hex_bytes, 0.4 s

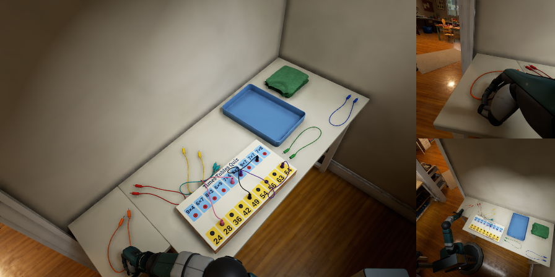R -397 1079 230, -45 85 -28, -53 -1 84, 0, tips 18 39 107, 19 50 109, 6 45 63. Base. Camera 1098, -6 79 61, 100 8 0

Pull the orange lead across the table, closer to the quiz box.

7D873A8C08268027CFFFF7E77998417E987A84F80080A812800800800
